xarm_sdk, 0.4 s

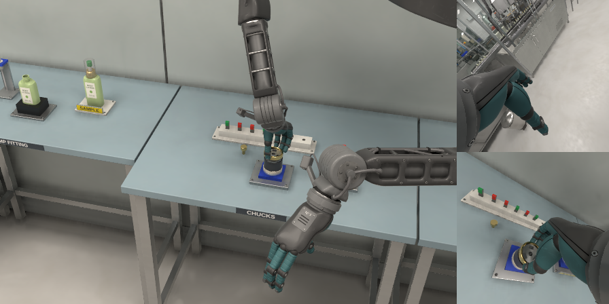R 179 -351 98, 8 1 -100, -94 -32 -8, 51, tips 15 13 124, 21 78 125, 4 78 125, -12 72 122. L 599 95 292, 0 0 -100, -100 0 0, 96, tips 15 12 123, 21 -106 124, 4 -106 125, -13 -107 122. Base. Camera 1210 593 1171, -53 -59 -61, -74 67 0
right.set_servo_cartesian([178.6, -350.6, 97.6, -175.2, -0.8, -71.6])
right.set_gripper_position(450)
right.move_thumb(15.2, 12.5, 124.3)
right.move_index(20.9, 78.3, 125.2)
right.move_middle(4.1, 78.5, 125.1)
right.move_ring(-12.1, 72.1, 122.0)
left.set_servo_cartesian([599.1, 95.3, 292.0, -180.0, 0.0, -90.0])
left.set_gripper_position(850)
left.move_thumb(15.0, 12.0, 123.1)
left.move_index(21.1, -105.6, 124.2)
left.move_middle(4.0, -106.2, 125.3)
left.move_ring(-12.6, -106.9, 121.5)
base.move(0.0, 0.0, 0.0)

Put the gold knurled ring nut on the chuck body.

right.set_servo_cartesian([179.0, -350.7, 93.0, -179.3, -0.8, -71.5])
right.set_gripper_position(318)
right.move_thumb(16.1, 31.7, 121.4)
right.move_index(20.3, 66.0, 123.3)
right.move_middle(4.2, 70.9, 123.3)
right.move_ring(-12.2, 72.0, 122.0)
left.set_servo_cartesian([599.1, 95.1, 292.0, -180.0, 0.0, -90.0])
